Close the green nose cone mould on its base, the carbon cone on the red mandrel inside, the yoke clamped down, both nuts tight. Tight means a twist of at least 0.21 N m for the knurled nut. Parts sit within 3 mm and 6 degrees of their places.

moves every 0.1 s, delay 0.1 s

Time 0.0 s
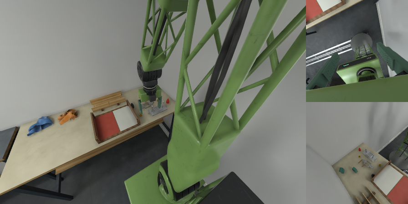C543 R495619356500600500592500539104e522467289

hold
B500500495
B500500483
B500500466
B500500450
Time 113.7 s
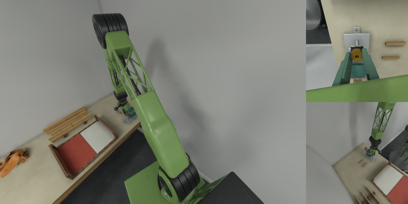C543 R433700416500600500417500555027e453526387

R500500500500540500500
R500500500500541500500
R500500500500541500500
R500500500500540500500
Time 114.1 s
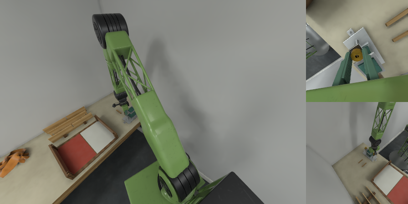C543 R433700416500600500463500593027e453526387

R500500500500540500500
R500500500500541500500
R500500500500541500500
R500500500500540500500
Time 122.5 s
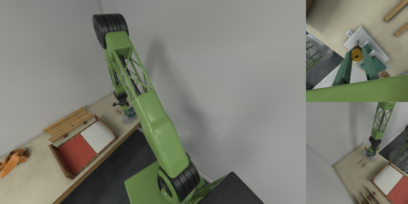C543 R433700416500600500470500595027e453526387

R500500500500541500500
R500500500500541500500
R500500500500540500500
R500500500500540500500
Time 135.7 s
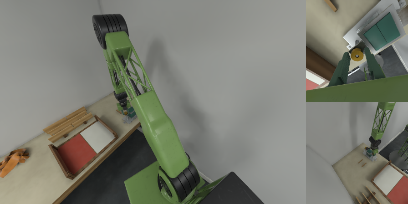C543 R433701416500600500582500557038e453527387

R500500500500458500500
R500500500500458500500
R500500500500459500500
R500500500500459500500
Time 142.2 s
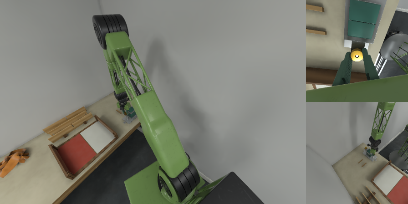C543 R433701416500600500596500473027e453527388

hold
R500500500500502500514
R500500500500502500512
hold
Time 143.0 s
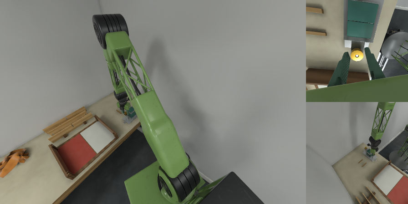C544 R434698416500600500596500471039e454525386

R502459497503500501500
R503459495505500503500
R503465494509500507500
R504471495513500509500
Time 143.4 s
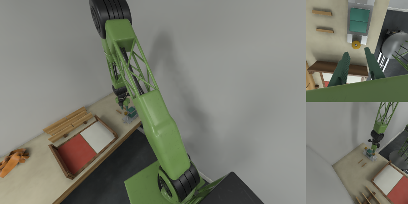C543 R434683414497600505596505471039e459514377

R505474494515500510500
R505474492515500510500
R505477493513500508500
R503482495510500506500
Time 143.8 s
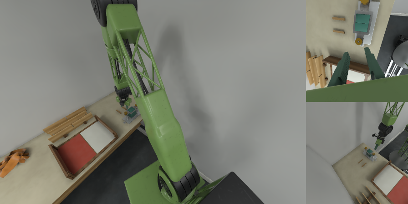C543 R436671411481594528593526475039e468501365

R501491497505500504500
hold
hold
hold
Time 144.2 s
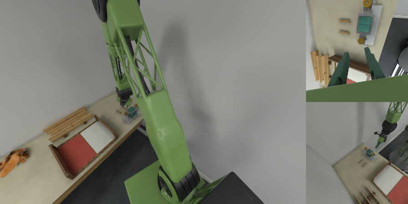C544 R437668410478592533592531476039e469499362

hold
hold
hold
hold
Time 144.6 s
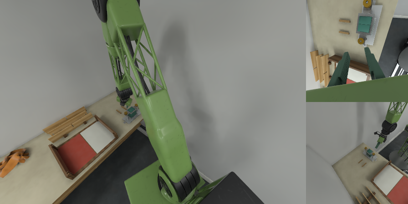C543 R437668410478592532592531476039e469499363

hold
hold
hold
hold
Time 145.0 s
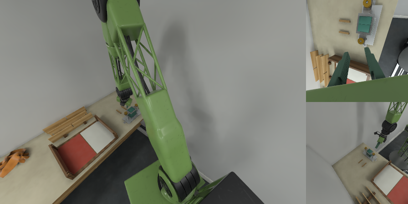C543 R437668410478592532592531476039e469499363

done
